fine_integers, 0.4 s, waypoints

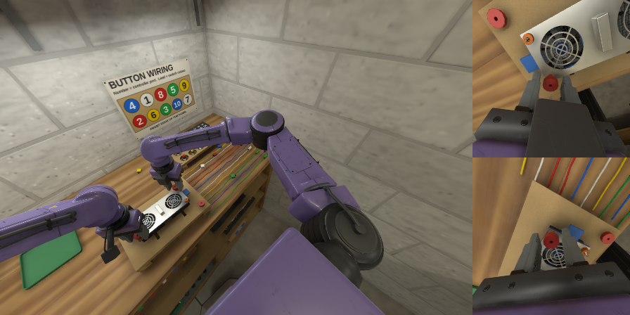R 536 -82 96, 0 0 -100, -69 -72 0, 36. L 440 87 94, 0 0 -100, -47 -88 0, 36. Base. Camera 112 -51 630, 53 -44 -72, -63 -77 0
53578,-8231,9599,29118,-11686,-19,3570,43971,8654,9443,-30492,7560,-61,3571,0,0,0

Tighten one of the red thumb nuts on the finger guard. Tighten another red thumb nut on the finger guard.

53595,-8235,9575,31184,3678,35,3569,43948,8683,9473,-30384,-7906,-47,3571,-1,-1,-3
